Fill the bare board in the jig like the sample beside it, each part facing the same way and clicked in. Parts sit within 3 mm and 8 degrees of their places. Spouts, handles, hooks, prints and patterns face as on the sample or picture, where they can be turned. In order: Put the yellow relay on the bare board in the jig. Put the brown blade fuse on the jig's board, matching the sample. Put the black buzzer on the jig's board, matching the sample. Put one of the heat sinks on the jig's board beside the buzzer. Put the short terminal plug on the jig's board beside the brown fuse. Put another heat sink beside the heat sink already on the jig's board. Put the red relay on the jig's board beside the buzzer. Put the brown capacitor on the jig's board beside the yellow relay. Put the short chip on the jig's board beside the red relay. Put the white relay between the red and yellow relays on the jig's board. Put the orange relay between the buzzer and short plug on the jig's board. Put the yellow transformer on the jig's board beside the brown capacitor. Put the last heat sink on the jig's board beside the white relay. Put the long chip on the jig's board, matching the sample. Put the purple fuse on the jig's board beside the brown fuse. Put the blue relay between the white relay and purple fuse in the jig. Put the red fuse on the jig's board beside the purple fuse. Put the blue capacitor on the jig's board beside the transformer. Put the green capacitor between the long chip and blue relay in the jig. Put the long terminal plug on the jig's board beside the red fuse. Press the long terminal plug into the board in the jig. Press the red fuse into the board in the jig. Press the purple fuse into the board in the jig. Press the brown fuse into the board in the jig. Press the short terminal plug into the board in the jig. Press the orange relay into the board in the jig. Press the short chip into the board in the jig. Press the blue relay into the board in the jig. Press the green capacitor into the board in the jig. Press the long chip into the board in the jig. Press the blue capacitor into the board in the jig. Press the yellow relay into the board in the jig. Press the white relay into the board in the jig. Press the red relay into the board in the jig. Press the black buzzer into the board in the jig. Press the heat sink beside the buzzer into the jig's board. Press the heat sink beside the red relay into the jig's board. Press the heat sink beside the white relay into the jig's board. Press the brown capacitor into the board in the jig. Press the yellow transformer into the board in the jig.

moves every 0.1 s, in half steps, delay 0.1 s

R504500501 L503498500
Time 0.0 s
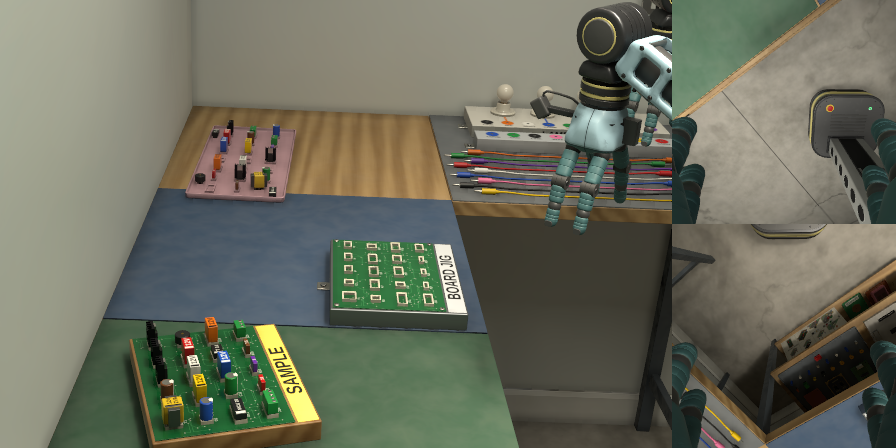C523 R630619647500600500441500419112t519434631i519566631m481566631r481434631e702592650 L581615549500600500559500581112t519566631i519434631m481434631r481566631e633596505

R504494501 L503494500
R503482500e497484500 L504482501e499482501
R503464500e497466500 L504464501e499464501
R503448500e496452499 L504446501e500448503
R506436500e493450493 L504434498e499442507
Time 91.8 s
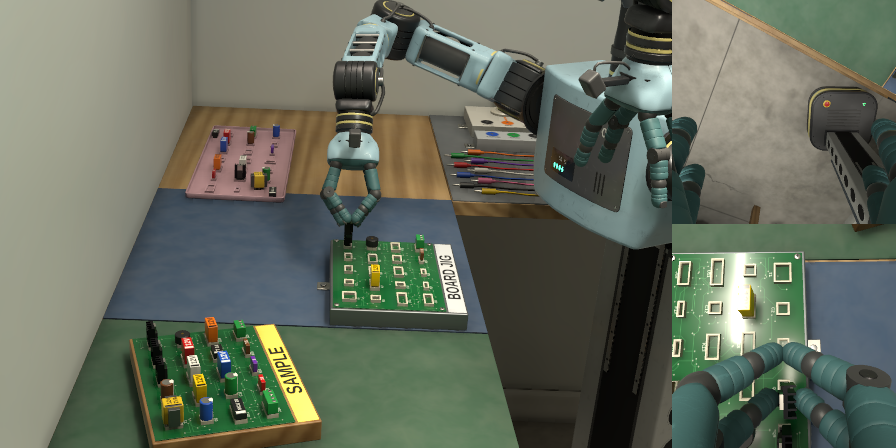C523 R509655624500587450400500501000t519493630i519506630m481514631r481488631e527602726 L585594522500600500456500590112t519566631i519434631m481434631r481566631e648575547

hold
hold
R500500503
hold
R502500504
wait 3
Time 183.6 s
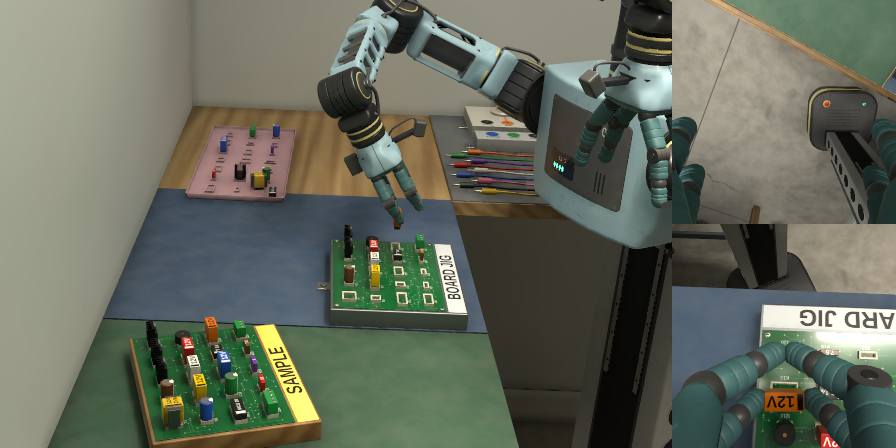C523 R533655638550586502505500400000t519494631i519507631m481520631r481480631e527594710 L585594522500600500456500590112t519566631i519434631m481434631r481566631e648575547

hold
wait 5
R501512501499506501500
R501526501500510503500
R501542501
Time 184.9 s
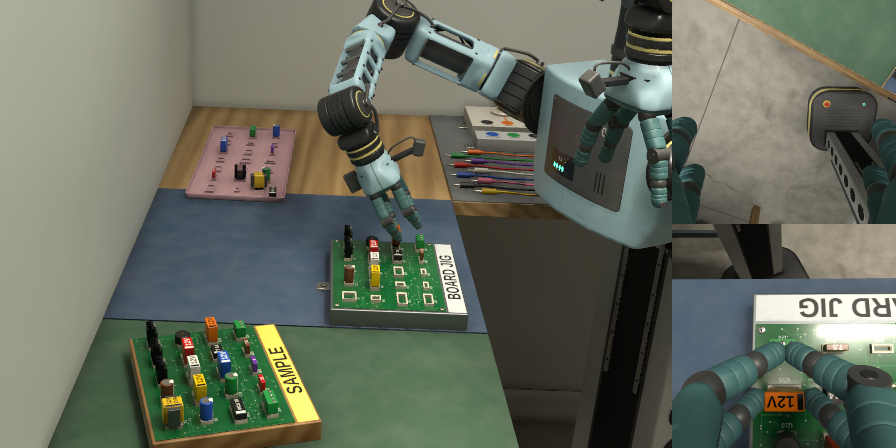C523 R533664638550587500500500400000t519494631i519507631m481520631r481480631e525597710 L585594522500600500456500590112t519566631i519434631m481434631r481566631e648575547

R501508501
hold
hold
hold
hold
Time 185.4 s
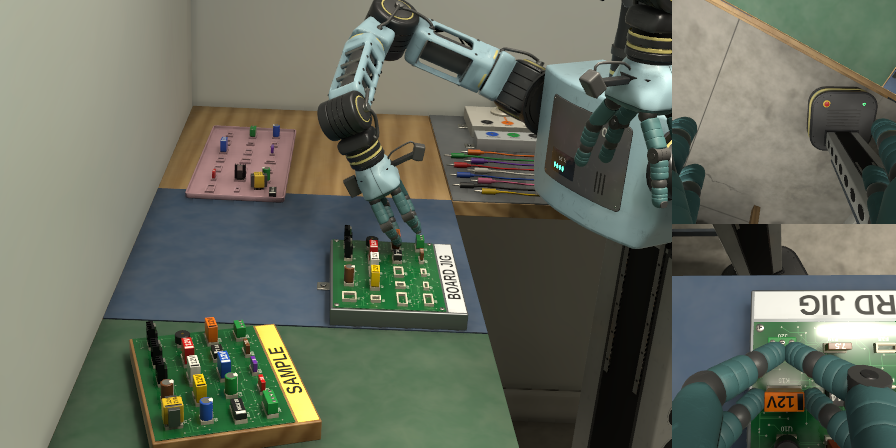C523 R533665638550587500500500400000t519494631i519507631m481520631r481480631e525598710 L585594522500600500456500590112t519566631i519434631m481434631r481566631e648575547

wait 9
Rt500501499i500498499m500496499r500504499
Rt500494500i500505500m500499499r500501499
Rt500485500i500513500m500502500r500498500
Rt500483500i500516500m500503500r500496500
Rt500488500m500503500
hold
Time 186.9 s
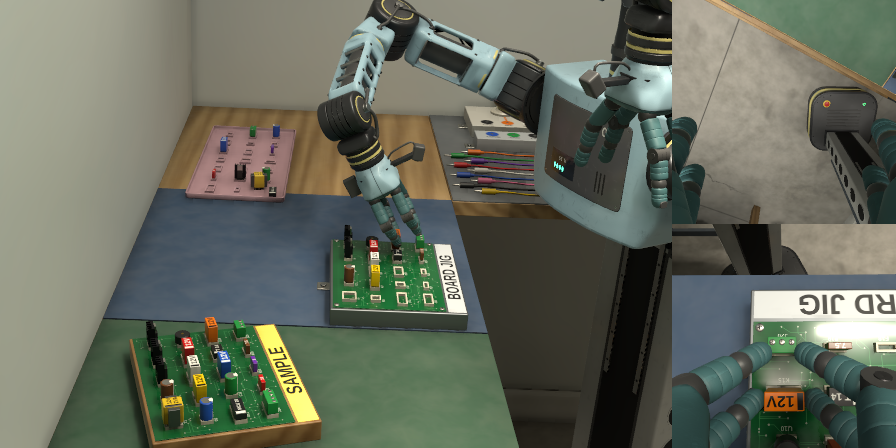C523 R532665638550587500500500400025t519479631i519520631m481523631r481477631e525598710 L585594522500600500456500590112t519566631i519434631m481434631r481566631e648575547

hold
hold
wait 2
R502490504
R502472504
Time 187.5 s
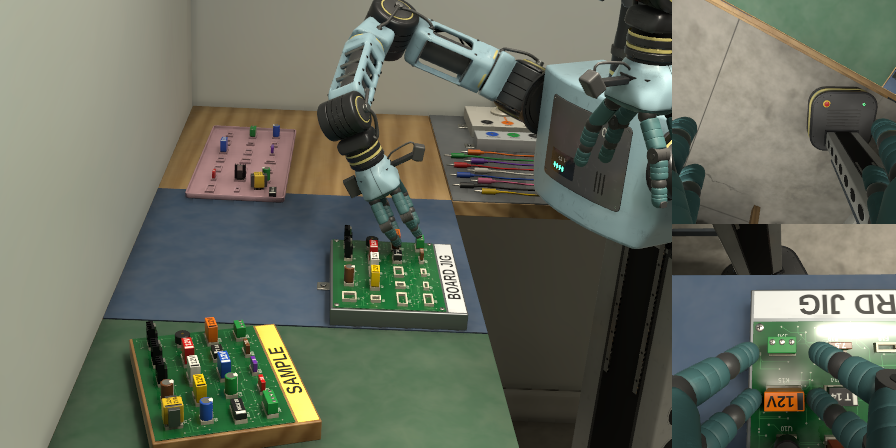C523 R533665638550587500500500400032t519476631i519524631m481524631r481476631e525598710 L585594522500600500456500590112t519566631i519434631m481434631r481566631e648575547

R487458520
R461456554500498503500
R435466585500496503500
R421478604500494503500
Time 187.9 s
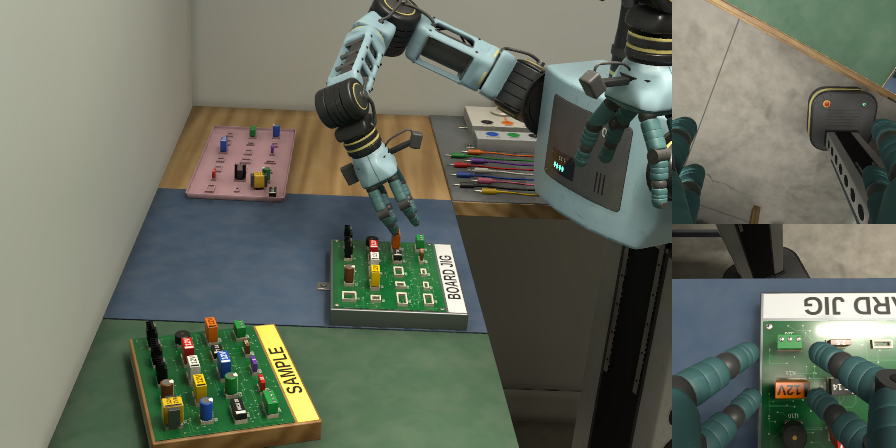C523 R529659643549587500501499400032t519476631i519524631m481524631r481476631e527596716 L585594522500600500456500590112t519566631i519434631m481434631r481566631e648575547

R415488612500492503500
R413494615502492504500
R413498615502494504500
R414500614502494504500e510514536
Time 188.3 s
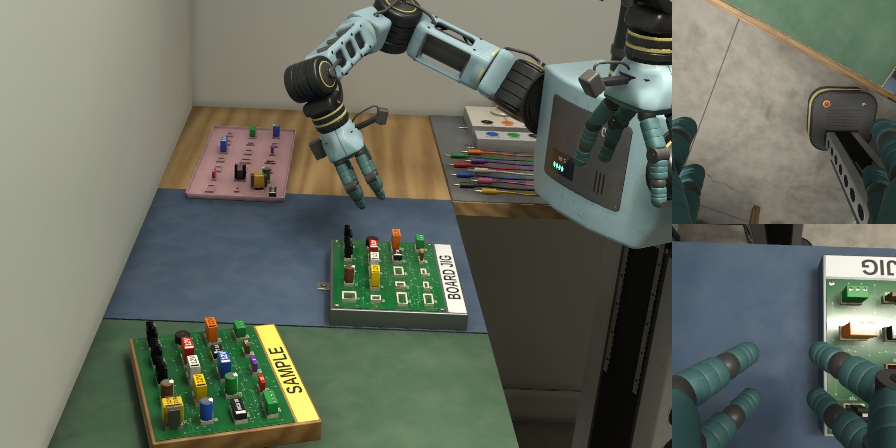C523 R514657662548588501504499400032t519476631i519524631m481524631r481476631e529599726 L585594522500600500456500590112t519566631i519434631m481434631r481566631e648575547

R414502614502494504500e508512527
R414502614502492504500e505510518
R413500615502492504500
R413500615502492504500
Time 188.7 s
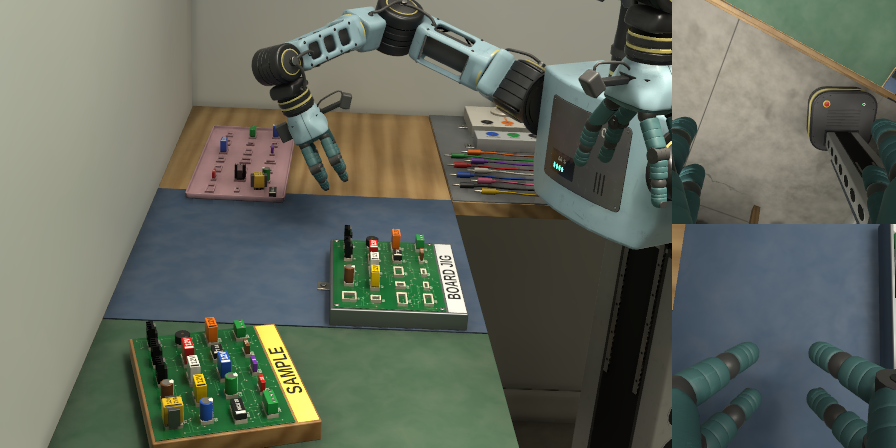C523 R500657679546589502507498400032t519476631i519524631m481524631r481476631e530601730 L585594523500600500456500590112t519566631i519434631m481434631r481566631e648575547

R415506615502494504500
R415516612502494504500
R418526609503494506500
R421536604503492506500
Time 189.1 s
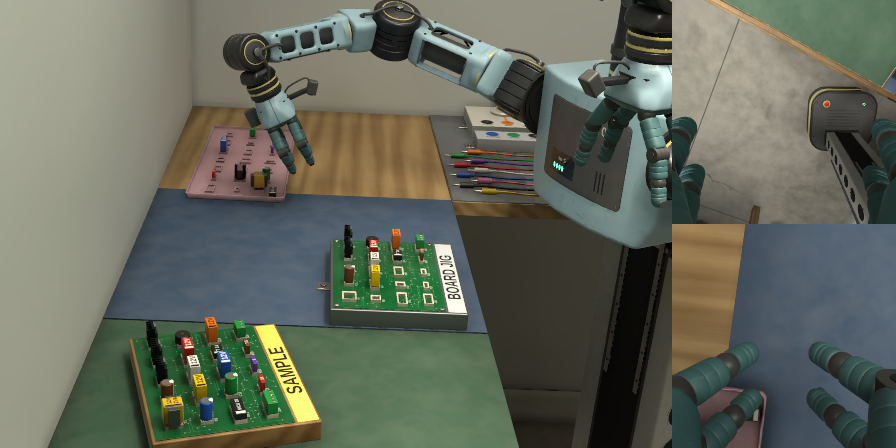C523 R483658700545590503511498401032t519476631i519524631m481524631r481476631e528605729 L585594523500600500456500590112t519566631i519434631m481434631r481566631e648575547

R434540589
R453536566502496504500
R470526541502496504500
R487514520
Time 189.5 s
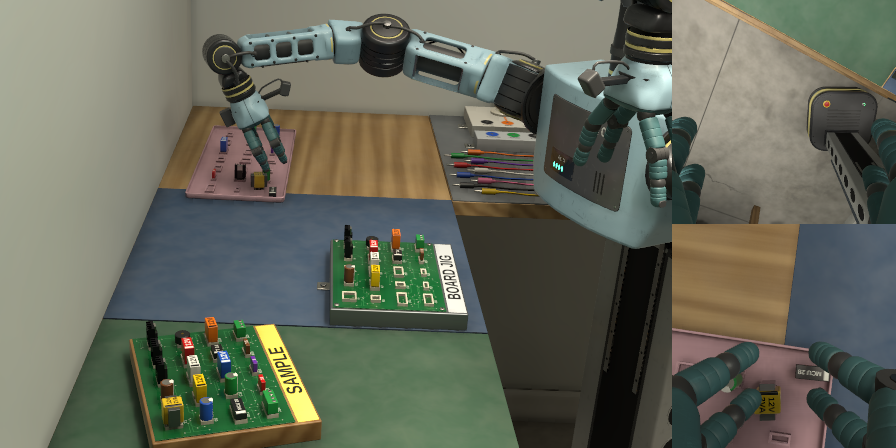C523 R472665714543590504514498401032t519476631i519524631m481524631r481476631e524611722 L585594523500600500456500590112t519566631i519434631m481434631r481566631e648575547

hold
hold
hold
hold
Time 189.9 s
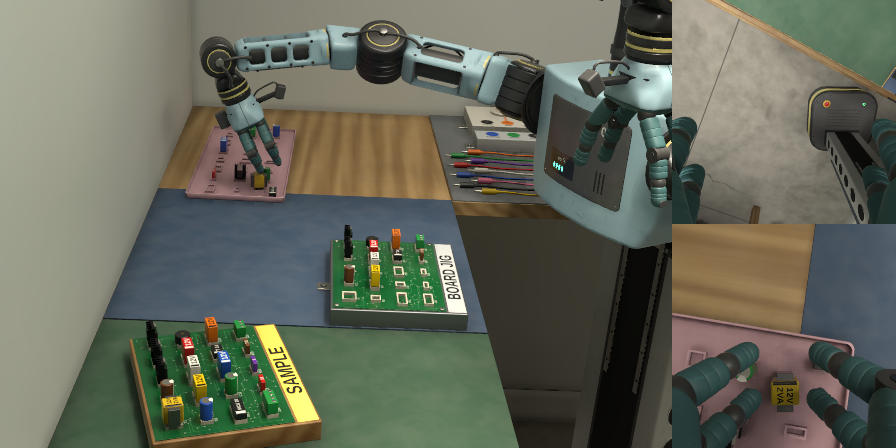C523 R470666716542591506515499401032t519476631i519524631m481524631r481476631e524612721 L585594523500600500456500590112t519566631i519434631m481434631r481566631e648575547

hold
hold
hold
R504498498
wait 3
R504508501
R504518501
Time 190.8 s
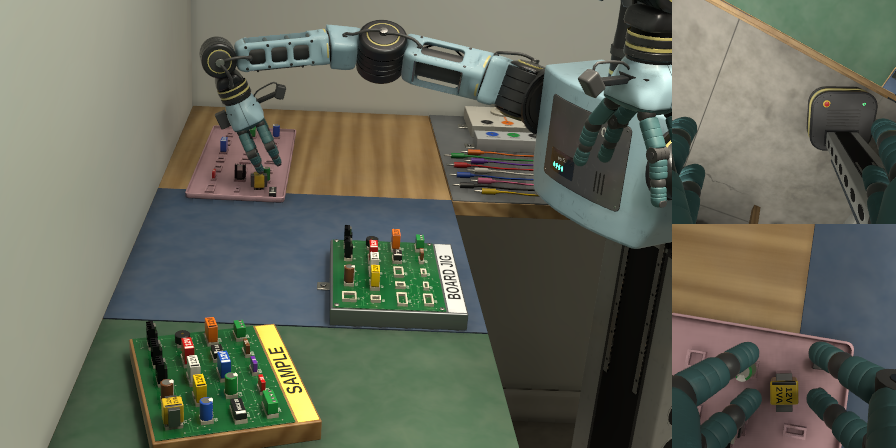C523 R470666716542591506515499401032t519476631i519524631m481524631r481476631e524612721 L585594523500600500456500590112t519566631i519434631m481434631r481566631e648575547

R504526501
R504528501
R503522500500500500500
R503516500
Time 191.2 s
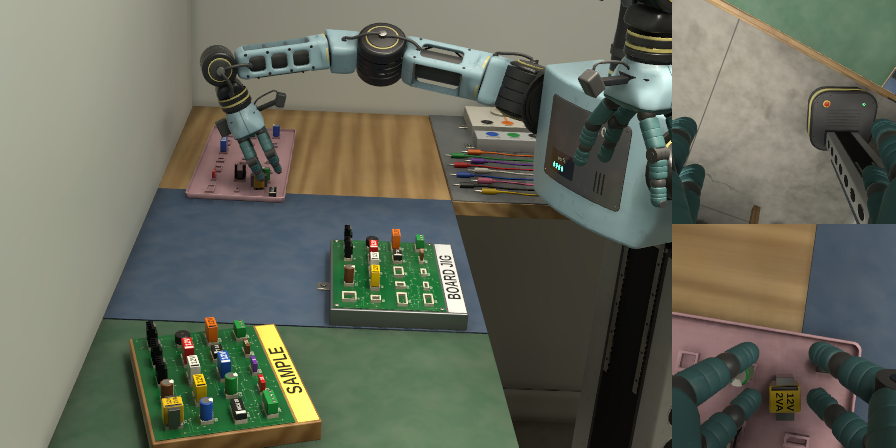C523 R471671716542591506515499401032t519476631i519524631m481524631r481476631e523614722 L585594523500600500456500590112t519566631i519434631m481434631r481566631e648575547

hold
hold
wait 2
Rt500505500i500496500m500495500r500505500
hold
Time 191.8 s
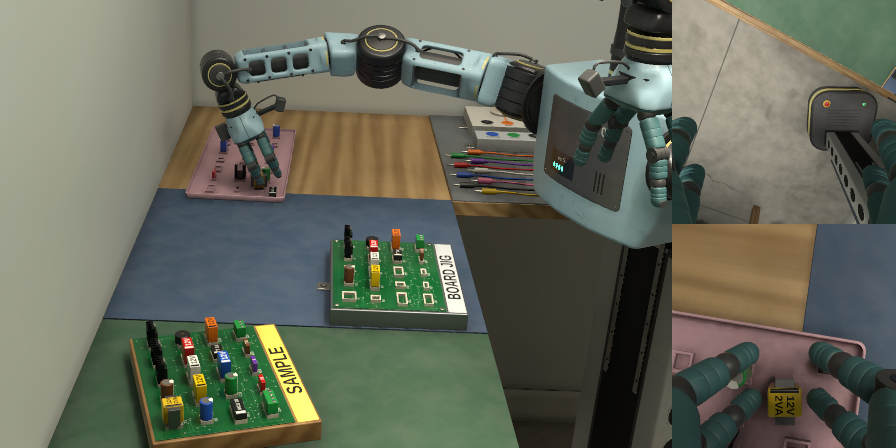C523 R470672716542591506515499401032t519476631i519524631m481524631r481476631e523614721 L585594523500600500456500590112t519566631i519434631m481434631r481566631e648575547

Rt500505500i500496500r500505500
Rt500505500i500496500m500496500r500505500
Rt500505500i500496500m500496500r500505500
Rt500505500i500496500m500501500r500501500
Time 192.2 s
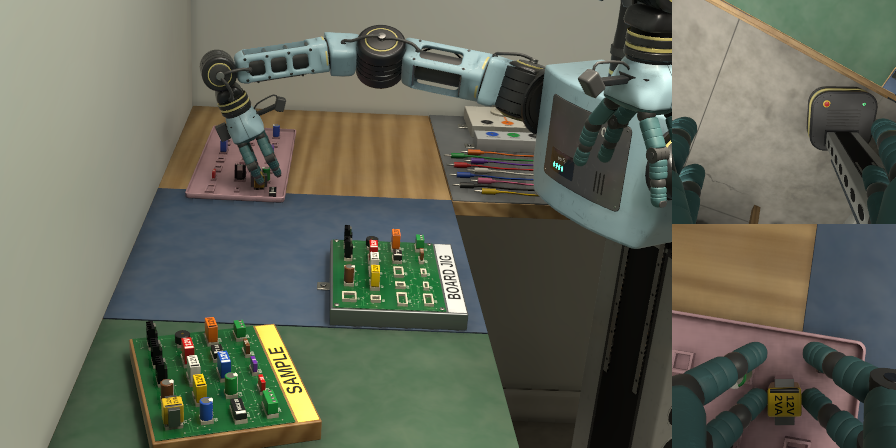C523 R470672716542591506515499401020t519483631i519519631m481519631r481481631e523614721 L585594523500600500456500590112t519566631i519434631m481434631r481566631e648575547

Rt500505500i500496500m500501500
Rt500505500i500496500
Rt500505500i500496500
Rt500505500i500496501m500499500
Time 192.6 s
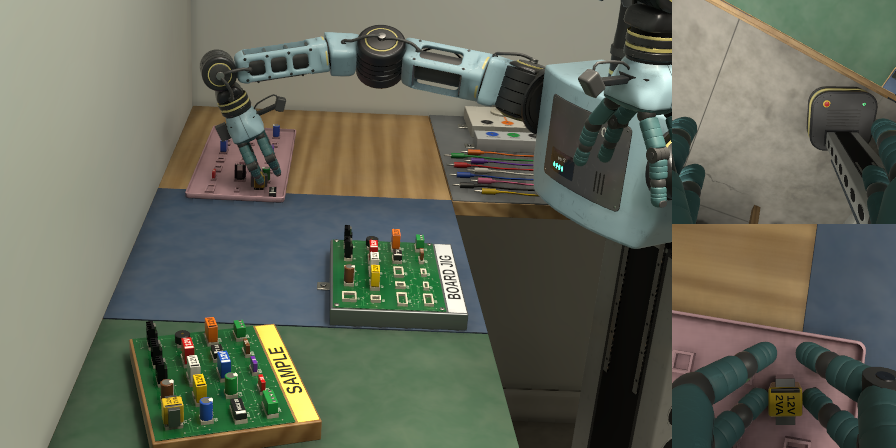C523 R470672716542591506515499401009t519489631i519515631m481520631r481481631e523614721 L585594523500600500456500590112t519566631i519434631m481434631r481566631e648575547

Rt500505500i500496501
Rt500504500i500495500
Ri500494500
Ri500494500
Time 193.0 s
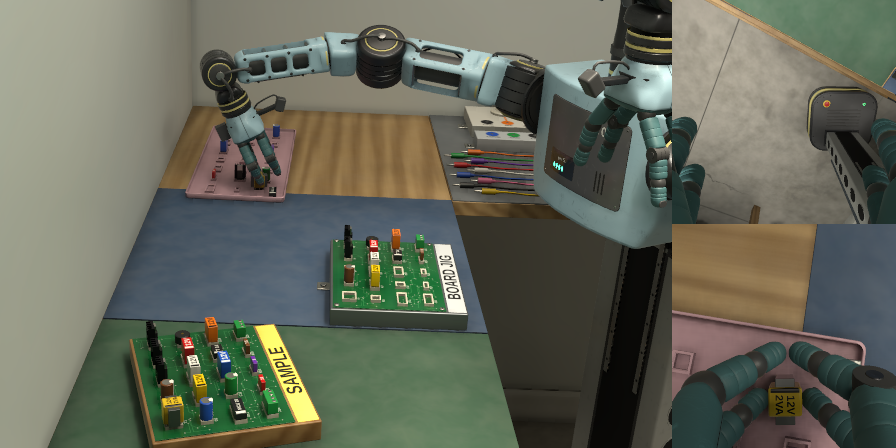C523 R470672716542591506515499401000t519495631i519510631m481520631r481481631e523614721 L585594523500600500456500590112t519566631i519434631m481434631r481566631e648575547

Rt500502499i500496498m500496499r500505499
Rt500504498i500495497m500494498r500507498
Ri500496497r500506498
hold
R504488501t500503499
R504470501
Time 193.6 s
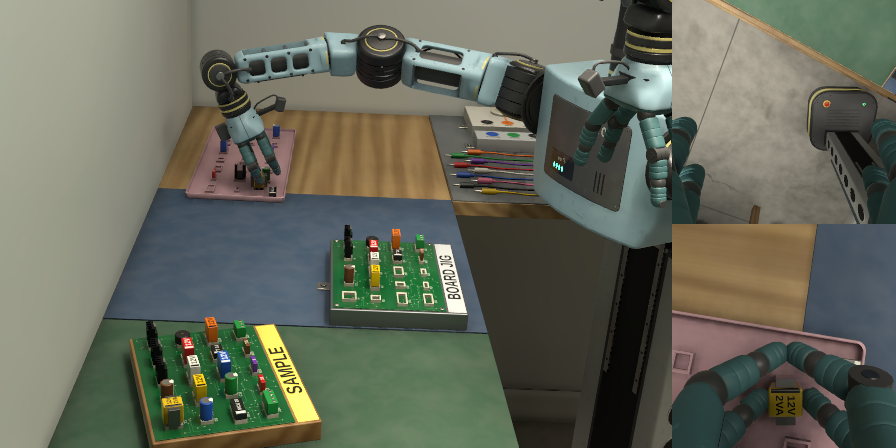C523 R470672716542591506515499401000t519496631i519508631m481519631r481483631e523614721 L585594523500600500456500590112t519566631i519434631m481434631r481566631e648575547

R506442497500494500500
R510412493500484500500
R512406487500472500500
R516424482500462503500
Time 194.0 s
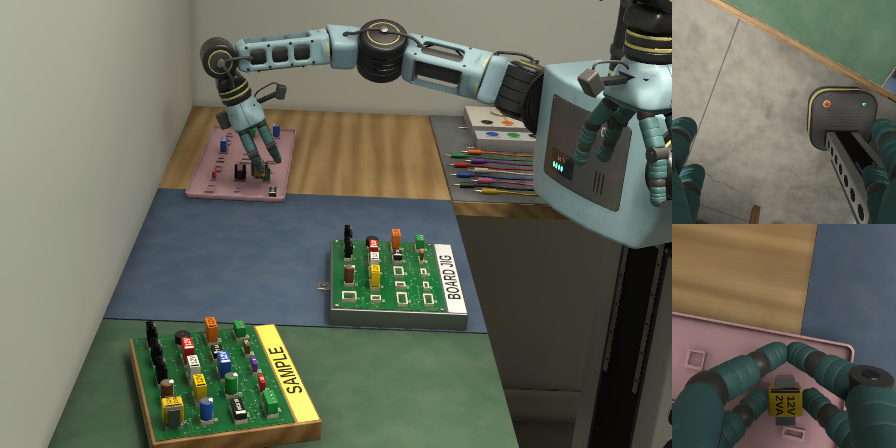C523 R471661715541591508521499402000t519496631i519508631m481519631r481482631e525608722 L585593523500600500456500590112t519566631i519434631m481434631r481566631e648575547

R516452480499454504500
R516476480499452504500t500502499i500496498
R513490480497452506500
R511496480495452506500
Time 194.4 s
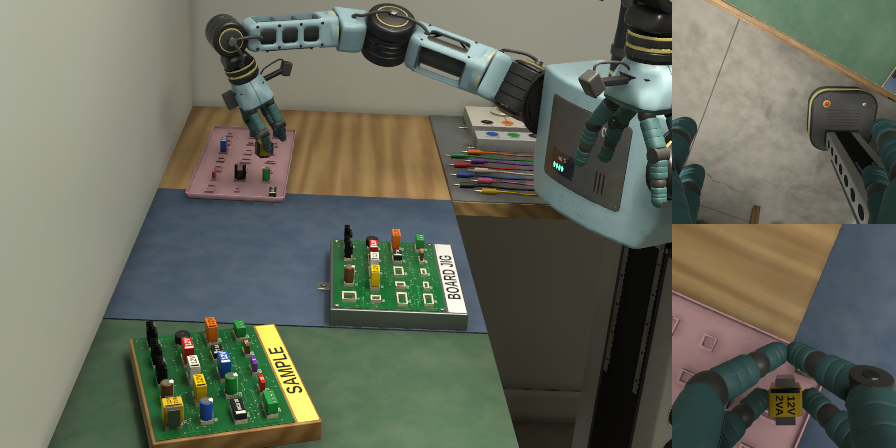C523 R473653712536592518546500411000t519496631i519509631m481519631r481482631e527603726 L585594523500600500456500590112t519566631i519434631m481434631r481566631e648575547

R511498480493454507500
R509496478493454507500
R509496478492454509500
R509496476490454507500
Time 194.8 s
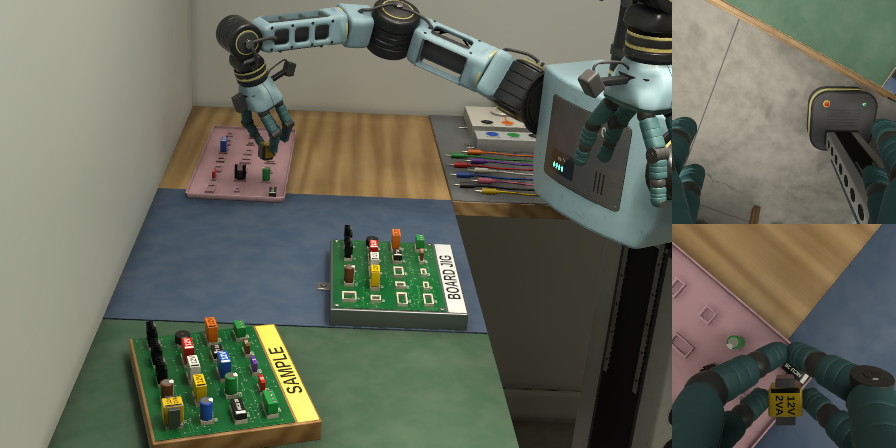C523 R474653709527593523566499425000t519496631i519509631m481519631r481482631e529602729 L585594523500600500456500590112t519566631i519434631m481434631r481566631e648575547

R506496476489454509500
R505496474488454508500e512492517
R503496476488454508500
R503496473486454506500
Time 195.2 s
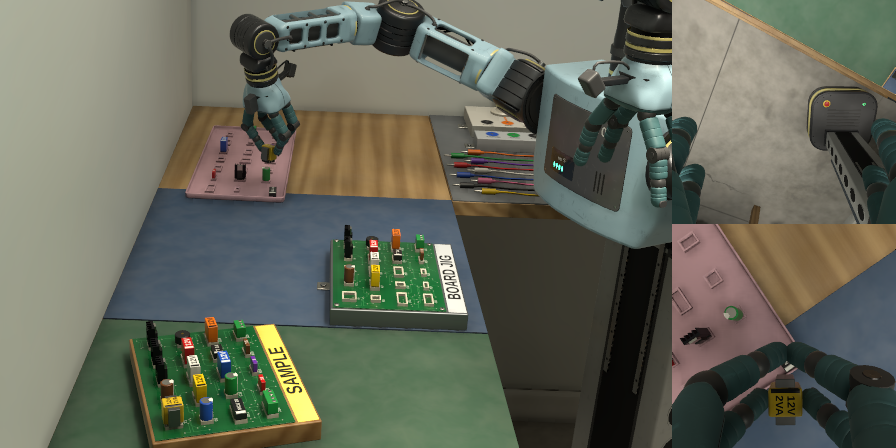C523 R474653704514596523587499450000t519496631i519509631m481519631r481482631e532601733 L585594523500600500456500590112t519566631i519434631m481434631r481566631e648575547

R502498472486454506500
R500498470485454505500t500501499
R500498476486462503500
hold
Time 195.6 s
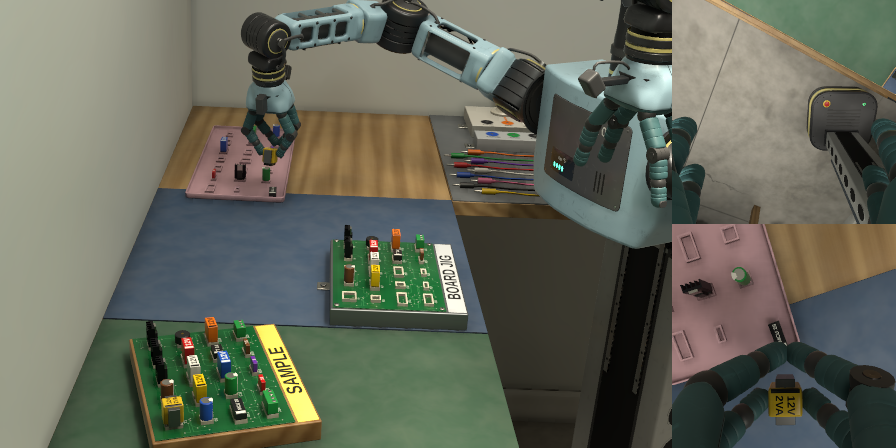C523 R474653699505598518597499476000t519495631i519508631m481519631r481482631e533601736 L585594523500600500456500590112t519566631i519434631m481434631r481566631e648575547

Rt500502499
hold
hold
R501498490496484502500
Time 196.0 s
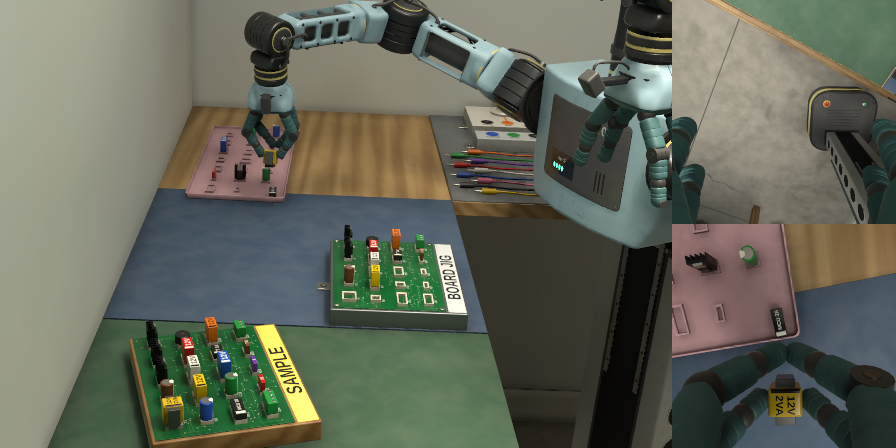C523 R474653698504599515598499482000t519495630i519508631m481519631r481482631e533601736 L585594523500600500456500590112t519566631i519434631m481434631r481566631e648575547

R499496477490470502500
R497496468486458501500
R499496463486454501500
R497496462486454501500
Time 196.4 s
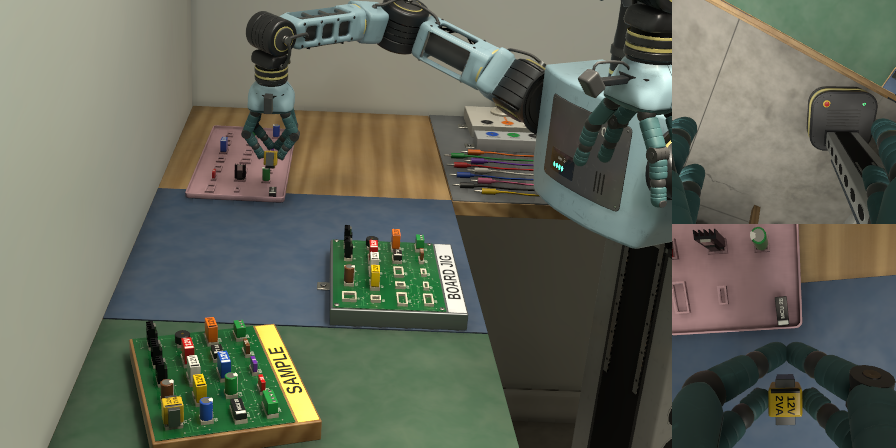C523 R474653695501599511600499496000t519495630i519508631m481519631r481482631e533602736 L585594523500600500456500590112t519566631i519434631m481434631r481566631e648575547

R497498459486454501500
R497498459486454498500
R497498456487452496500
R498498455490452496500e488496472
